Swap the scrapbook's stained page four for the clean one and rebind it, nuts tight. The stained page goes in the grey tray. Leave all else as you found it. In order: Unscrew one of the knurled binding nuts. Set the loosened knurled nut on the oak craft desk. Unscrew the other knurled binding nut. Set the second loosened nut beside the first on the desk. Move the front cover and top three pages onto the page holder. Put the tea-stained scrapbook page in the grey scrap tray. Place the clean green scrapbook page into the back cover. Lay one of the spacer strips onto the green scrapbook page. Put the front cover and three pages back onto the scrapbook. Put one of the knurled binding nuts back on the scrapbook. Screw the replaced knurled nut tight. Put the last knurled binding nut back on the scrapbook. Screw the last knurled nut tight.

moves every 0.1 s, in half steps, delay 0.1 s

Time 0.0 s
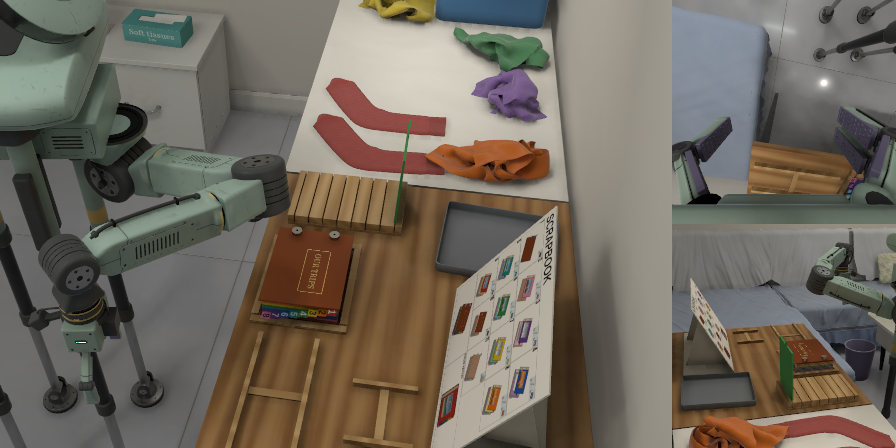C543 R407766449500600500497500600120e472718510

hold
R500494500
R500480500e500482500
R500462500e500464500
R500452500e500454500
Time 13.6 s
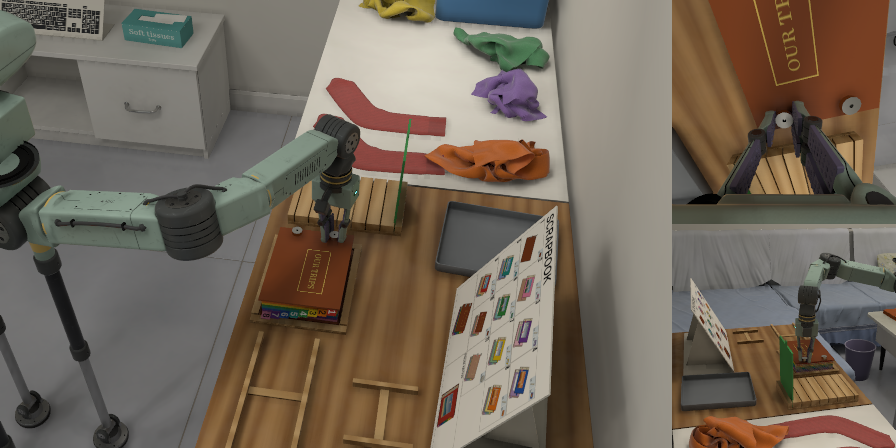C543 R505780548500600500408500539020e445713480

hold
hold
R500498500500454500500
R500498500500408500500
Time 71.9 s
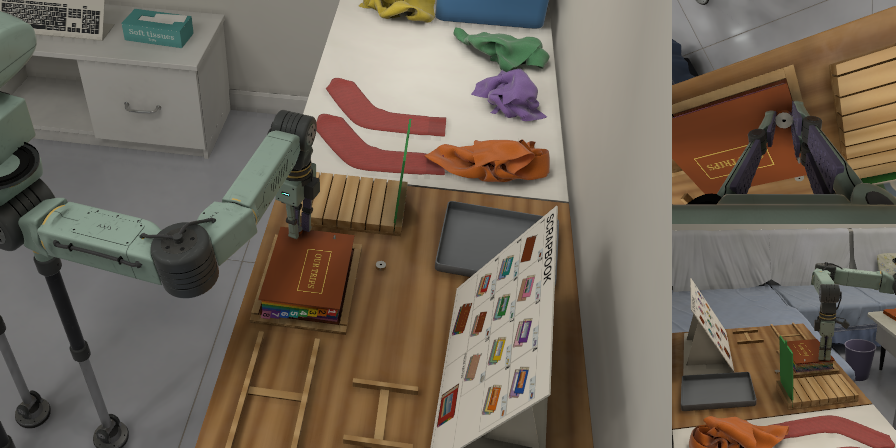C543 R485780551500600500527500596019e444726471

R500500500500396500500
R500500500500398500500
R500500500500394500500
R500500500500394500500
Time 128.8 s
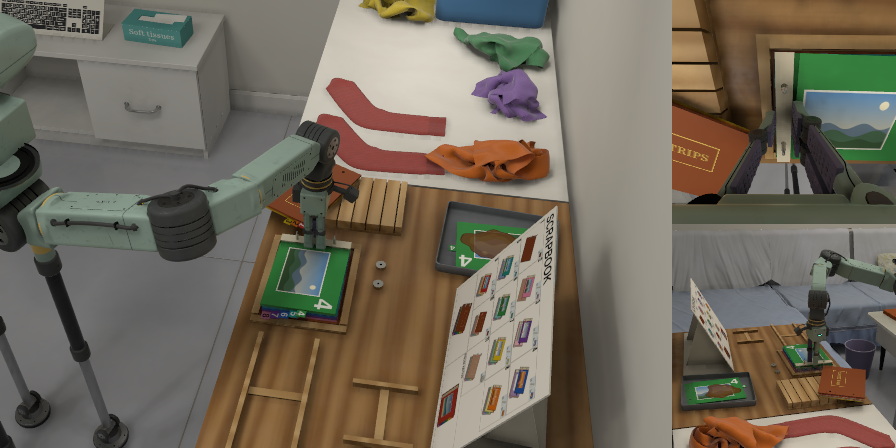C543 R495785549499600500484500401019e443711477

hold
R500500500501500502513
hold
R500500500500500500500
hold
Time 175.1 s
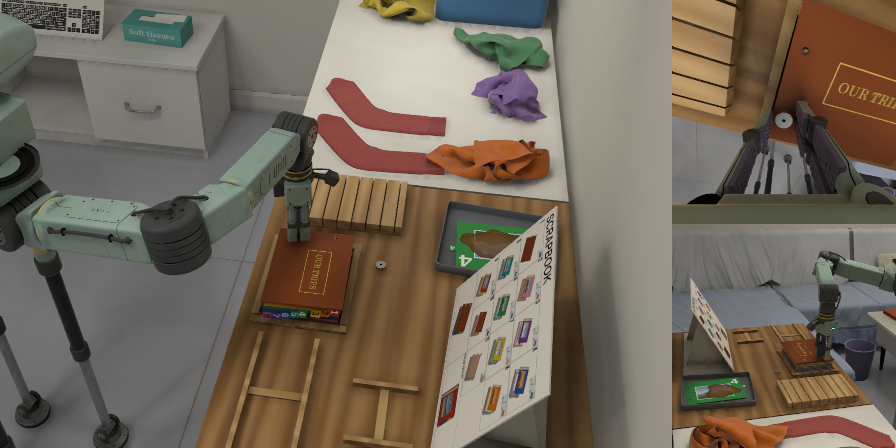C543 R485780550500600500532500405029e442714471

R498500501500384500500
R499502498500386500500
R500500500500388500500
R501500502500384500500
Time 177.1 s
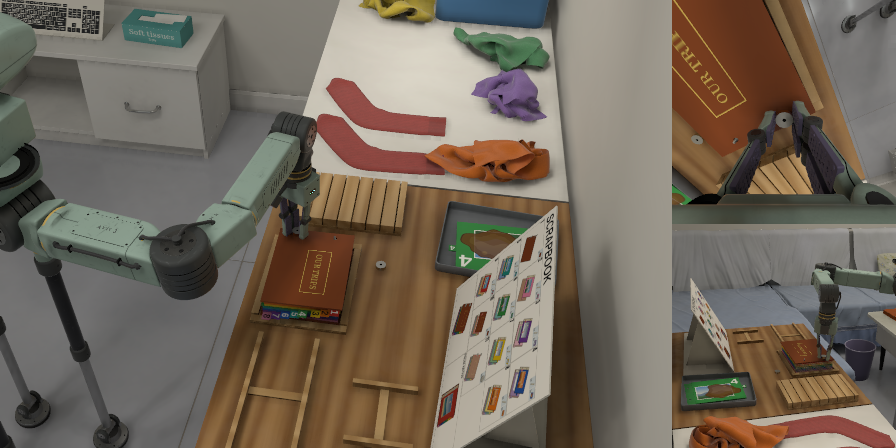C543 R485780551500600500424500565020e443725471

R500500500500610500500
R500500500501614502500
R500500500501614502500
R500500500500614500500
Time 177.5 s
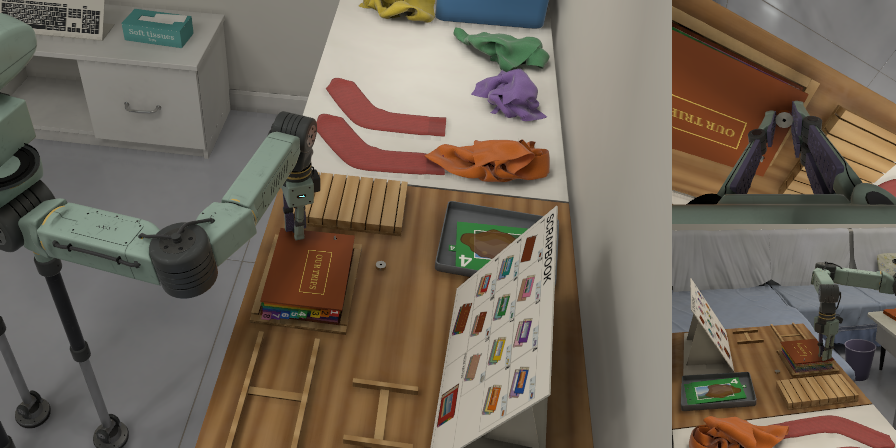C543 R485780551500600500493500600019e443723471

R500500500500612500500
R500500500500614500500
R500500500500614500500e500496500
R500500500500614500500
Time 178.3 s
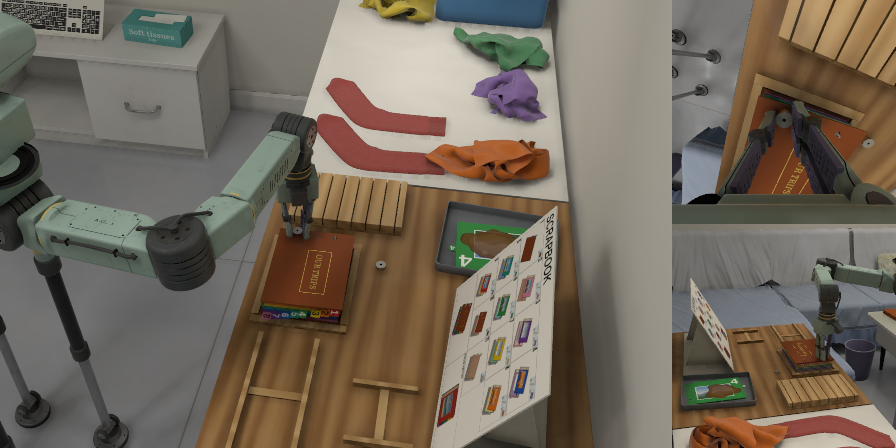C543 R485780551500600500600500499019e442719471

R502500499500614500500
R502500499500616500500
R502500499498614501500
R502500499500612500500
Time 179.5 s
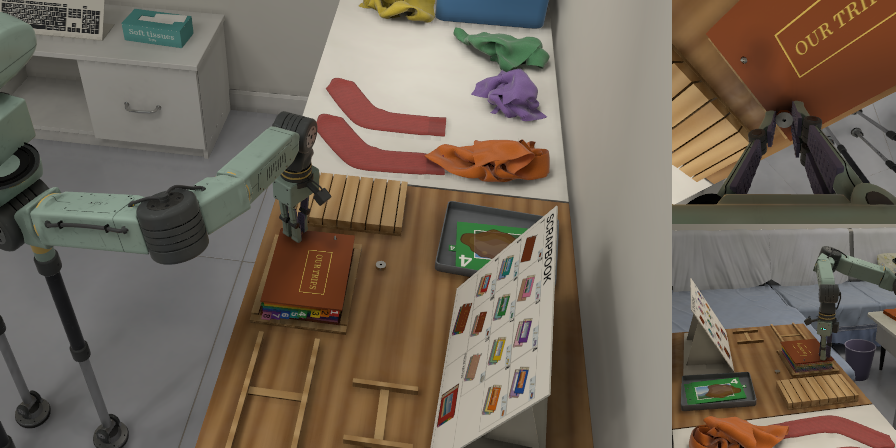C543 R485780551500600500419500441019e440706473

R500500500501614502500e495480507
R500500500500608500500
R500498500498568501500
R500498500498526501500
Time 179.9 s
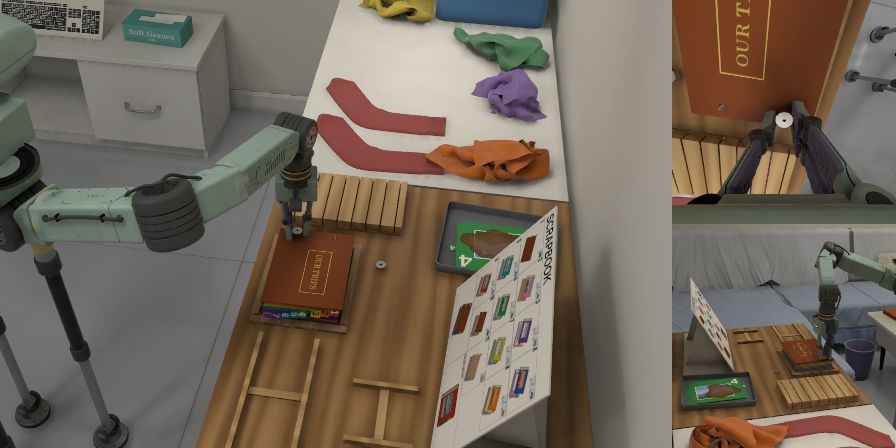C543 R485780551500600500401500515019e439701475

R500498500500504500500
hold
R500498500500500500510
hold
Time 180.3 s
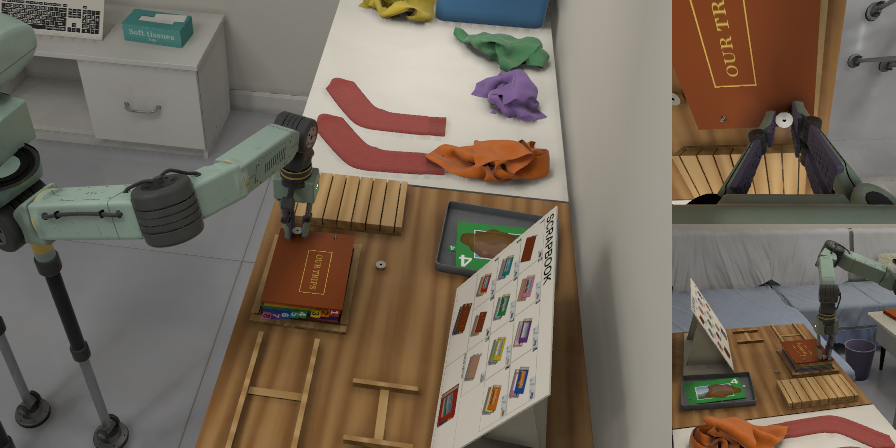C543 R485780551500600500402500520019e439701475

R500498500500492500500
R500500500500456500500
R500502500500420500500
R500502500500402500500
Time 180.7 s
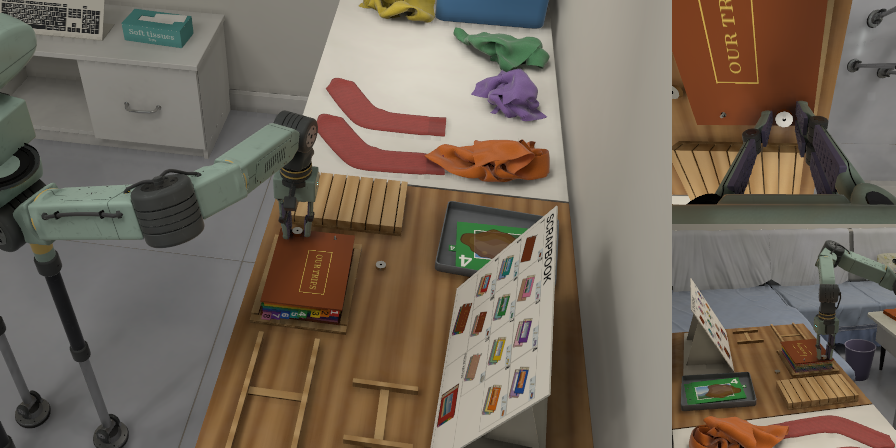C543 R485780551500600500400500499029e439703474

R500500500500398500500
R500500500500398500500
R500500500500398500500
R499500498500398500500
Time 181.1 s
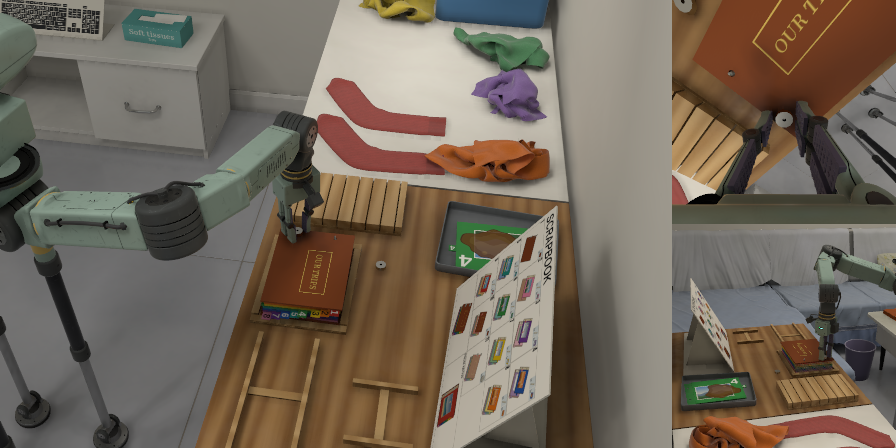C543 R485780551500600500427500432029e441708473

R500500500500398500500
R500502500500398500500
R500500500500398500500
R500500500500398500500
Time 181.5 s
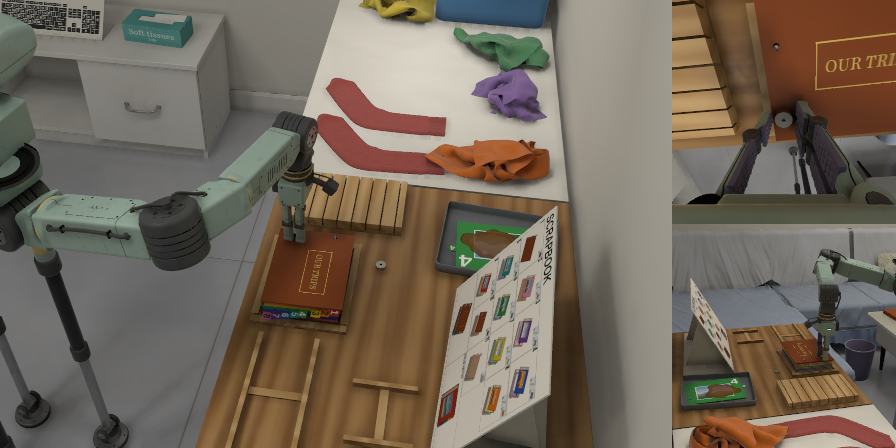C543 R485780551500600500493500400029e441712472

R500500500500398500500
R500500500502400499500
R500500500502398499500
R500502500500396500500
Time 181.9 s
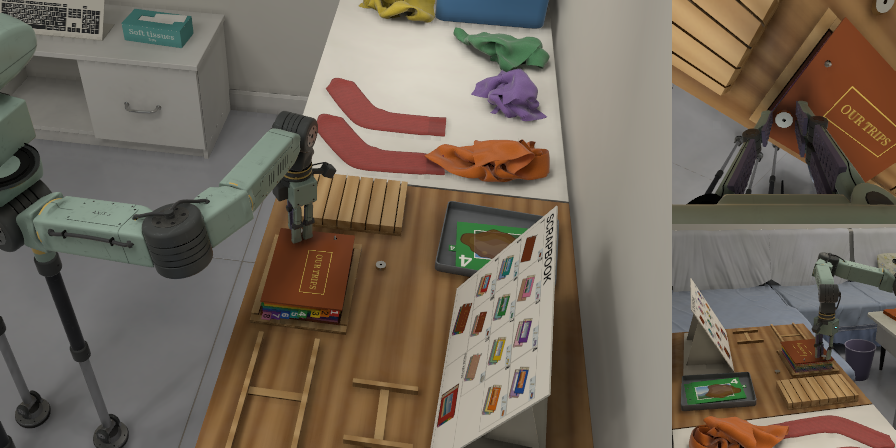C543 R485780551500600501563500422029e442716471

R500500500500406500481
R500500500500442500500
R499500498500484500500
R500500500500538500500e501500502
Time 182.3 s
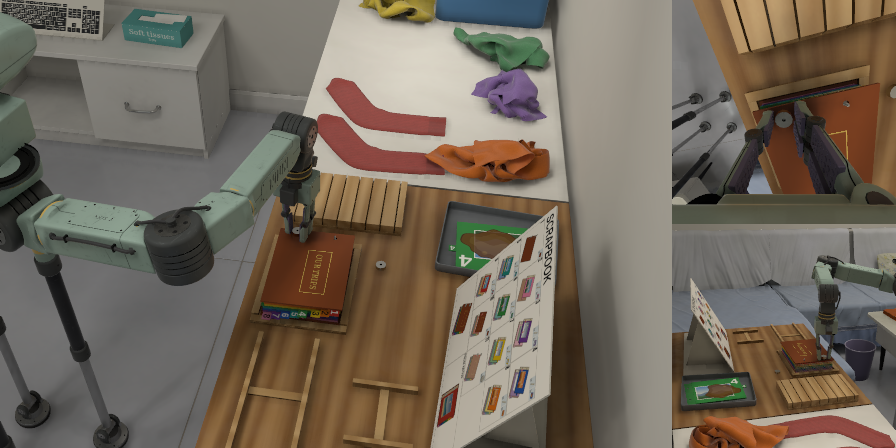C543 R485780551500600501594500465020e442717471

R502500499500580500500
R502500499498602501500
R502500499498604501500
R502500499500602500500
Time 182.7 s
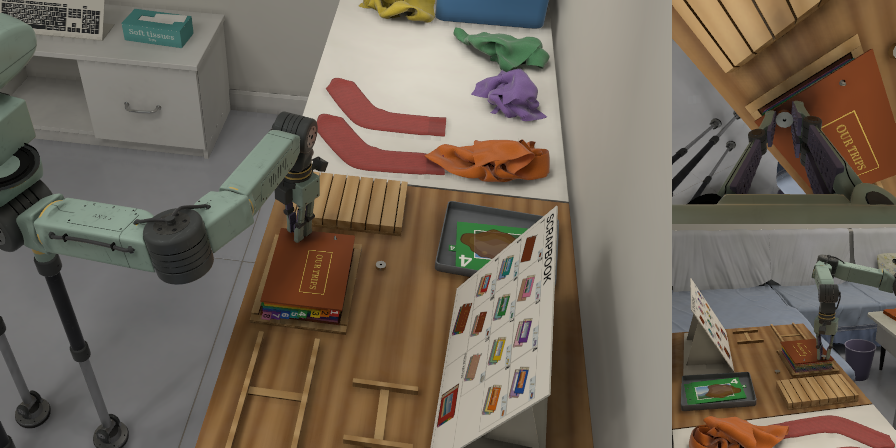C543 R485780551499600500560500420019e442715471

R501500497500602500500
R501500497500602500500
R499500498498604501500
R499500498498602501500
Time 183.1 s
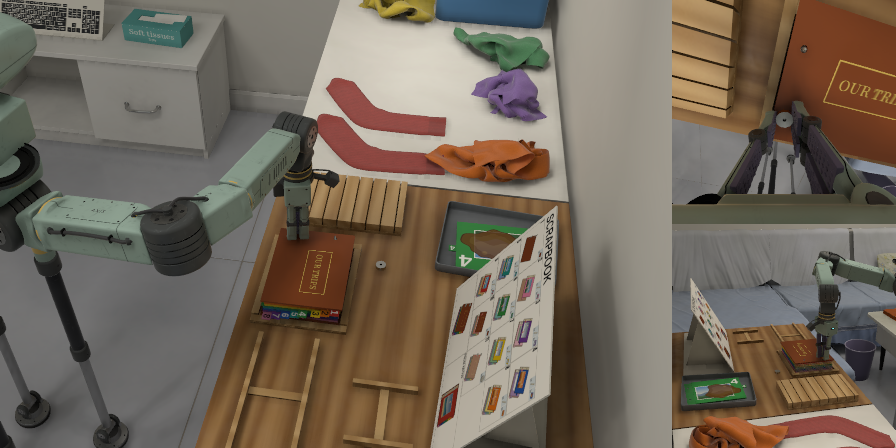C543 R485780551500600501491501400019e441711472

R499500498500604500500e497484504
R499500498500602500500
R499500498498604501500
R499500498498604501500
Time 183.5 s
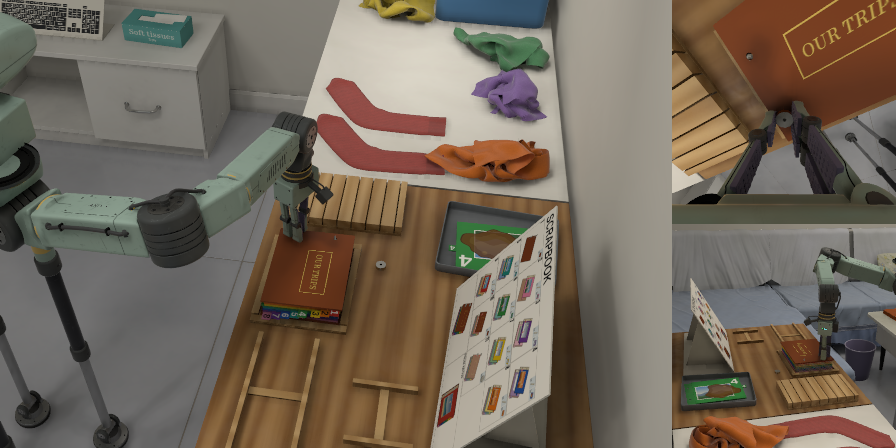C543 R485780551500600501425501434019e440707473

R499500498500602500500
R499500498501602502500
R499500498499596503500
R498500501498562501500
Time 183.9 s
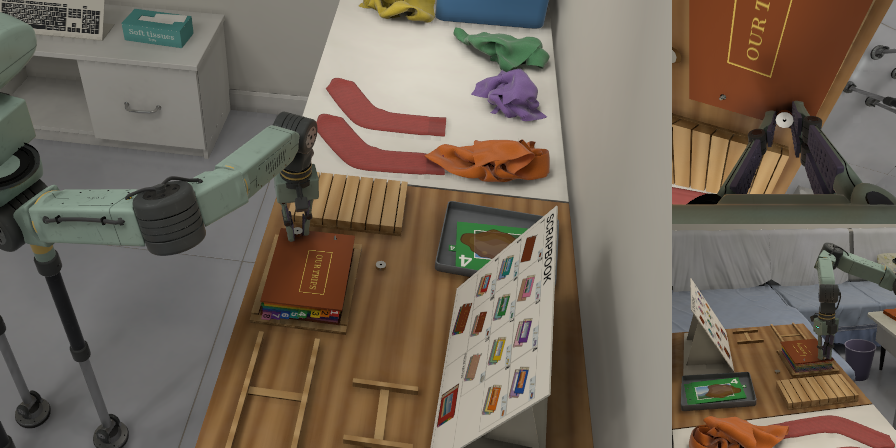C543 R485780550500600501400500501019e439702474

R499500503500526500500
hold
R500498500
R500498500500500500514
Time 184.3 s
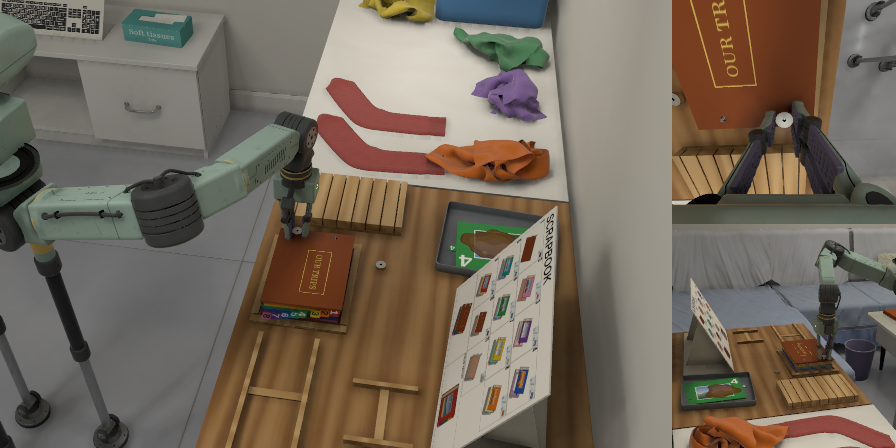C543 R485780551500600500402500520019e439701475

hold
hold
hold
hold
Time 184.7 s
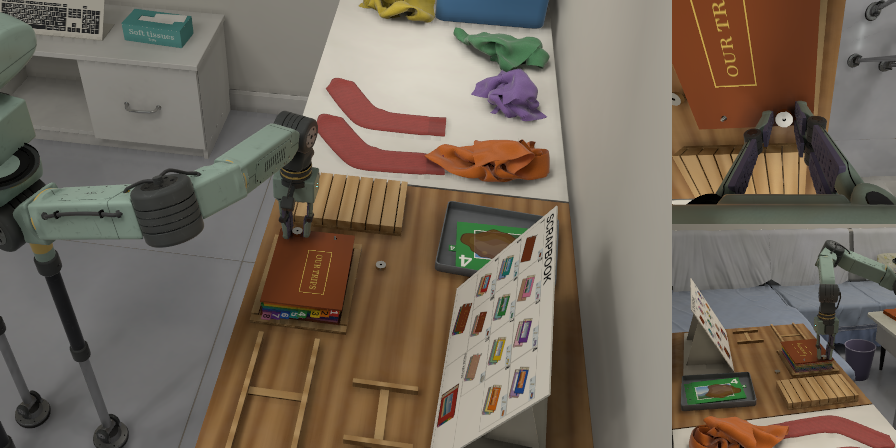C543 R485780551500600500402500520033e439701475

hold
hold
R500490500
R500478500
R500472500
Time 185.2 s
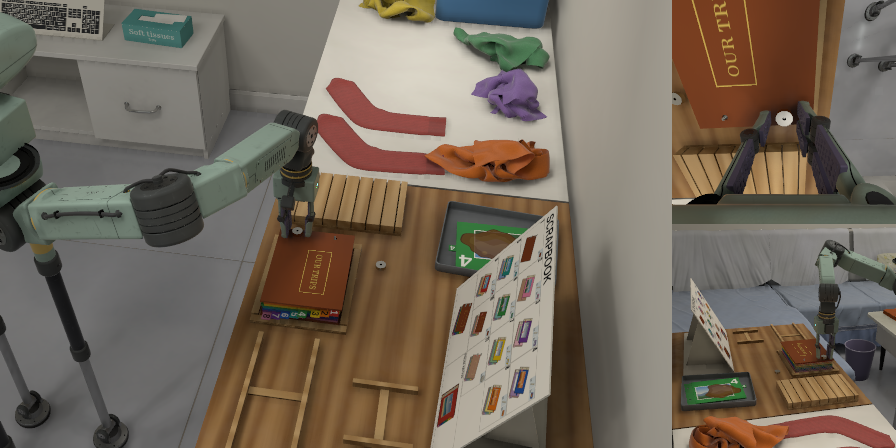C543 R485778551500600500402500520033e439700475

R500476500
R500486500
hold
hold
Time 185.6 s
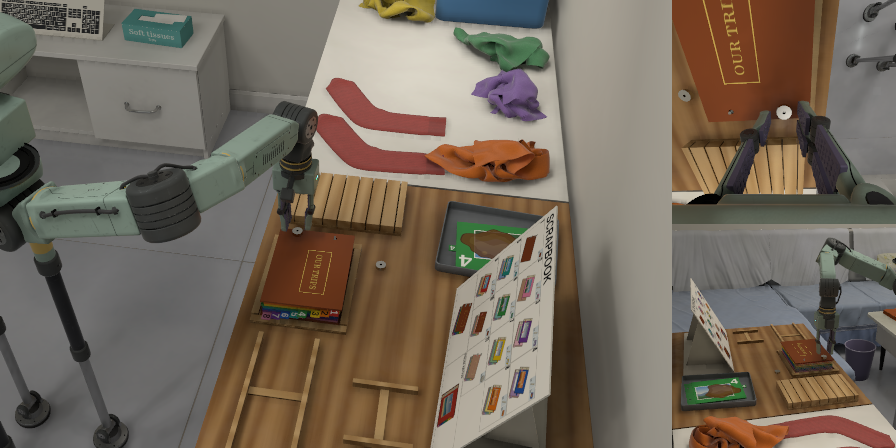C543 R485774551500600500402500520033e438699475

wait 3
R500502500
hold
R500502500
hold
hold
R524500494500476500500
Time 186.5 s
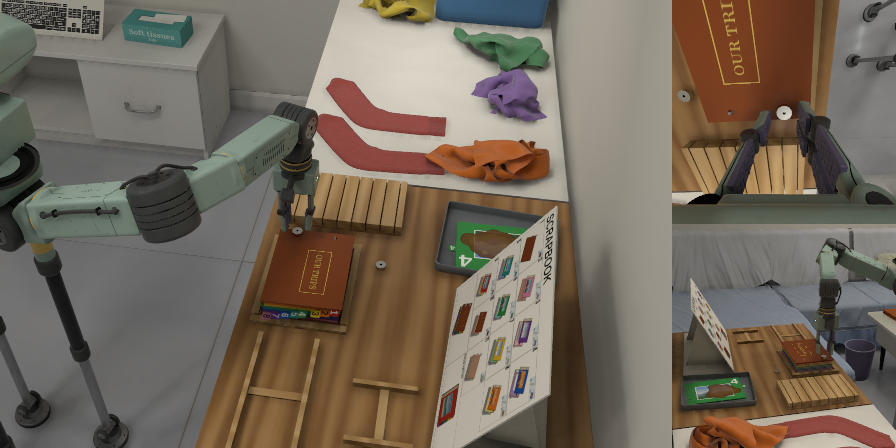C543 R485775551500600500402500520033e438699475

R548500488500448500500
R574502481500424500500
R588500478500410500500
R599500474499402498500
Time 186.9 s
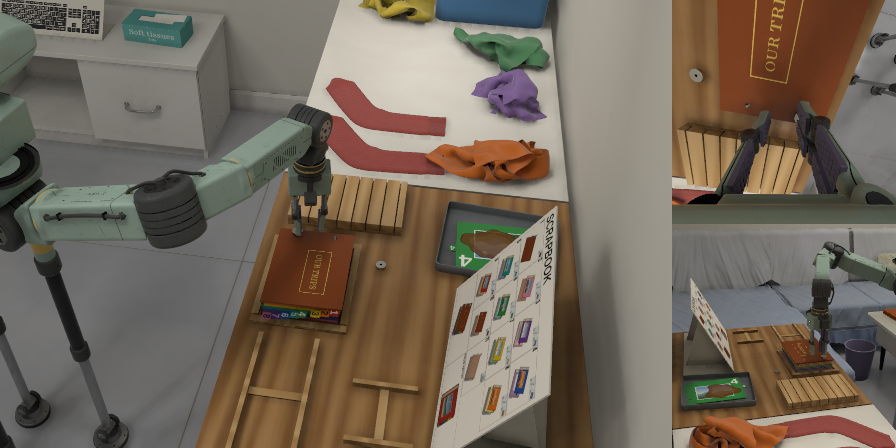C543 R496775548499600500402500480033e442706477

R602500475501400497500
R599500474501402497500
R596504476499402498500
R584526480499402498500
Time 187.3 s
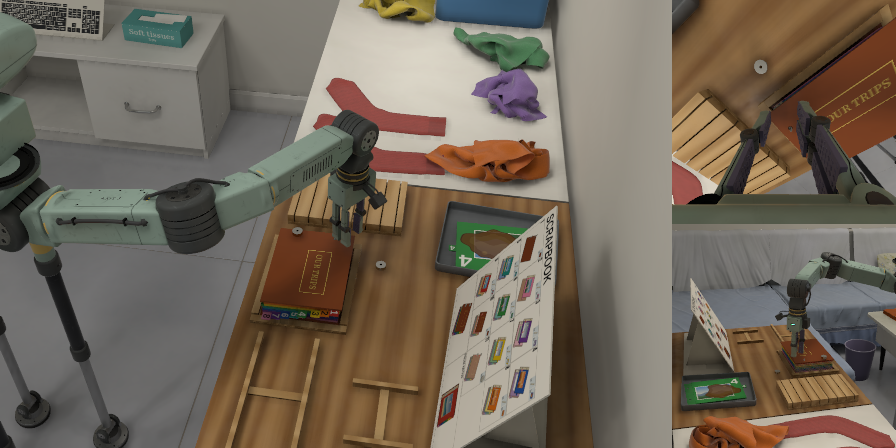C543 R517775542499600501439500420033e448714487

R568548484501402497500
R540554490500416496500
R518548495500434496500
R504528500499464498500
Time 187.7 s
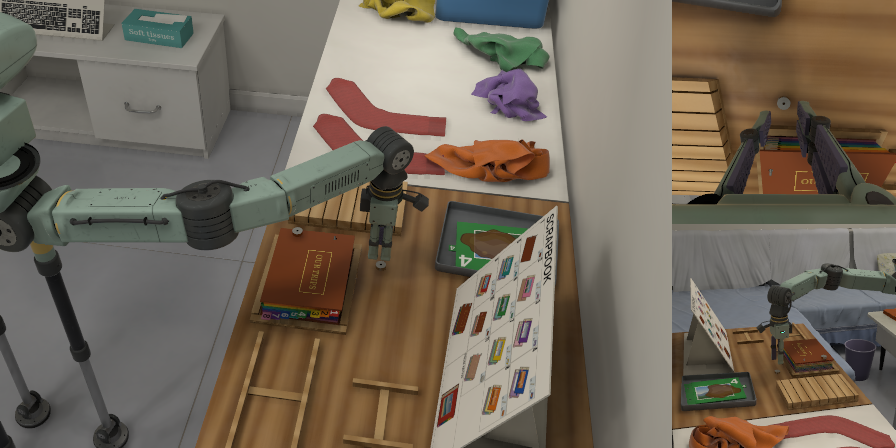C543 R529784539499600501500501400033e451723495

R502510499499488498500
hold
hold
hold
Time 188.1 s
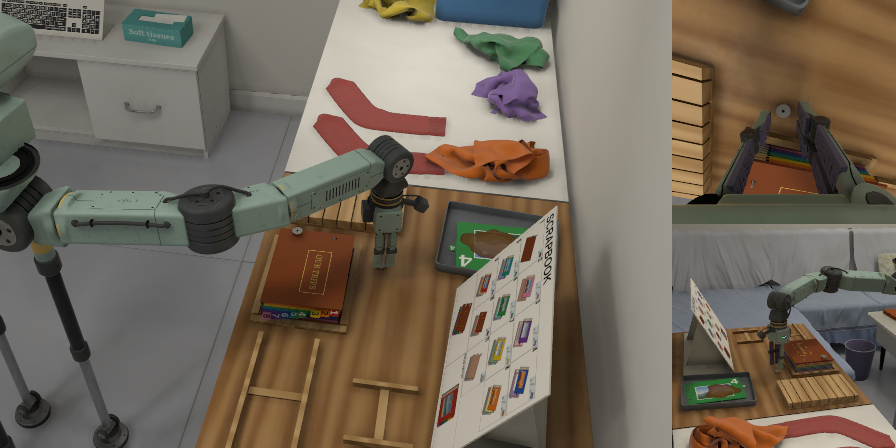C543 R529786539500600500510500401033e451723494

hold
hold
R501516502500466500500
R500532504500432500500
R499538503500418500500
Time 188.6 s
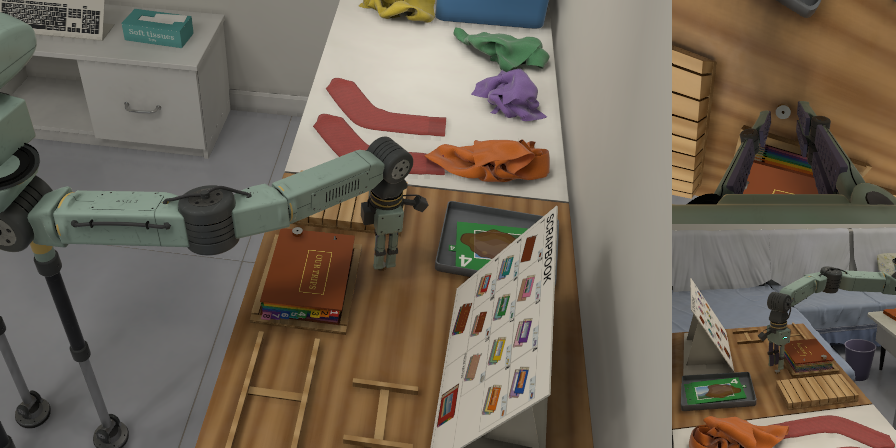C543 R529790539500600500533500406033e451725495

R501530502500424500477
R500518500500452500500
hold
hold
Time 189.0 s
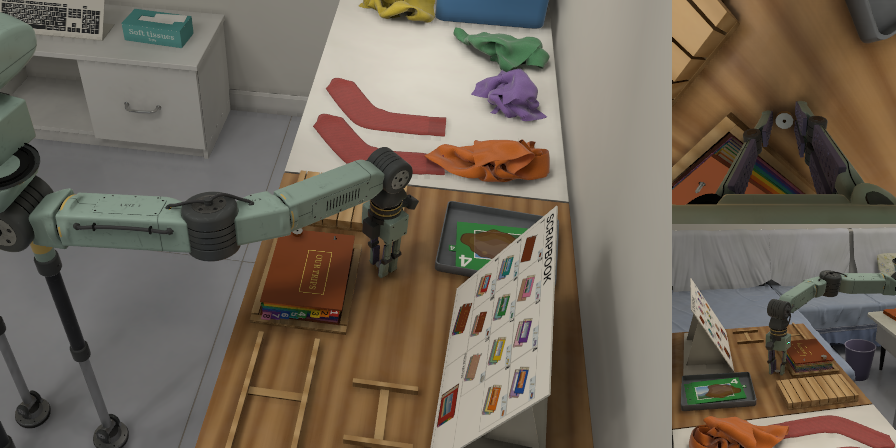C543 R529794540500600500565500424021e451728495

hold
hold
hold
hold
